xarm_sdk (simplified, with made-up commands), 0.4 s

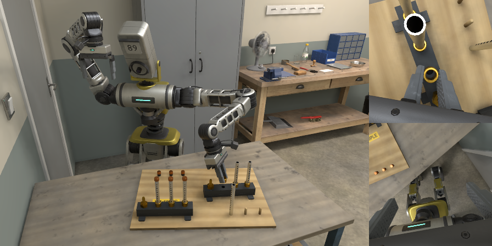R 324 -108 473, 0 0 -100, 0 -100 0, 110. L 422 412 96, 11 33 -94, 94 -34 0, 21. Base. Camera 1322 394 770, -89 -14 -43, -15 99 -1
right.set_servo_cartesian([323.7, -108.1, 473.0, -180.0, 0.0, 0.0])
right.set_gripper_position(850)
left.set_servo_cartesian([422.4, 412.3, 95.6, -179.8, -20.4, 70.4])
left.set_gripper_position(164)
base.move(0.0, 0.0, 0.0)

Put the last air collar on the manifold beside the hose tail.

left.set_servo_cartesian([423.3, 412.5, 68.8, -180.2, -20.1, 70.5])
left.set_gripper_position(0)
